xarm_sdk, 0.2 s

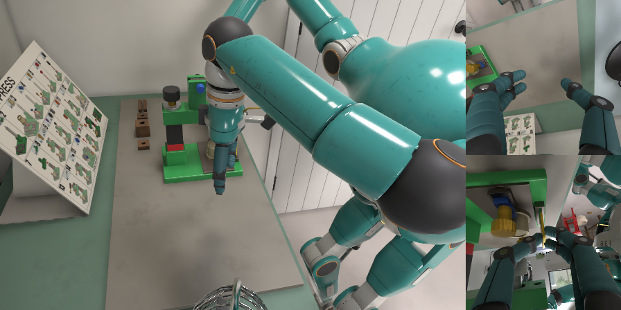R 362 -272 94, 3 71 -70, -99 12 9, 0, tips 0 -8 144, 12 8 146, -12 8 145. L 497 0 205, 0 -1 -100, 46 89 -1, 55, tips 0 37 146, 12 -36 147, -12 -36 147. Base. Camera 674 430 599, -33 -72 -61, -92 38 5
right.set_servo_cartesian([361.6, -271.7, 93.6, 173.0, 45.0, -101.9])
right.set_gripper_position(0)
right.move_thumb(0.0, -7.5, 143.9)
right.move_index(11.5, 8.3, 145.7)
right.move_middle(-11.5, 8.1, 145.3)
left.set_servo_cartesian([497.3, -0.1, 204.6, -179.4, 0.3, 152.4])
left.set_gripper_position(373)
left.move_thumb(0.0, 36.9, 145.5)
left.move_index(11.5, -35.6, 146.8)
left.move_middle(-11.5, -35.7, 146.7)
base.move(0.0, 0.0, 0.0)

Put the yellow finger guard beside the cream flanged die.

right.set_servo_cartesian([362.1, -268.8, 95.7, 173.0, 45.0, -102.4])
right.move_thumb(0.0, 5.0, 137.9)
right.move_index(11.5, -2.0, 141.4)
right.move_middle(-11.5, -3.5, 139.7)
left.set_servo_cartesian([497.3, 0.0, 204.6, -179.4, 0.3, 152.4])
left.move_thumb(0.0, 37.3, 145.5)
left.move_index(11.5, -35.5, 146.8)
left.move_middle(-11.5, -35.5, 146.8)
